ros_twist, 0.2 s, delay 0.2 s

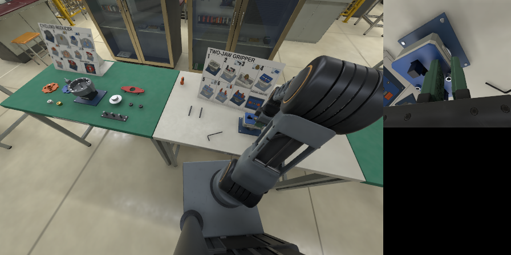R 348 -209 98, 1 -1 -100, -83 55 -1, 14. Base. Camera 7 163 661, 51 -3 -86, -5 -100 0

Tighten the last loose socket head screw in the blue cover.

twist: {linear: {x: 0.002, y: -0.005, z: 0.001}, angular: {x: 0.01, y: 0.02, z: 0.04}}
gripper: {position: 0.000}
cmd_vel: {linear: {x: 0.000, y: 0.000}, angular: {z: 0.00}}
